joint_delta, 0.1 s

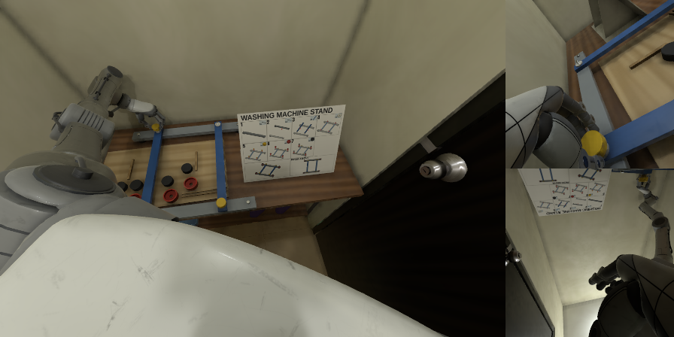R joints -58 13 -18 94 -10 101 -120, 80 -290 192, 44 -35 82, 52 85 9, 104, tips 9 -10 133, 25 112 135, 7 113 135, -11 113 131. L joints 30 59 -5 34 91 -84 -92, 524 709 83, 0 1 -100, -61 79 1, 28, tips 15 -28 134, 26 -72 136, 7 -72 135, -11 -47 60. Torso joints 855. Base. Camera 115 29 718, 49 20 -85, 38 -93 0

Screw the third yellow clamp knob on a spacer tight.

Rt500500500i500500500m500500500r500500500 L497500502504500502507487t500500499i500499500m501500500r500500500 B500500500
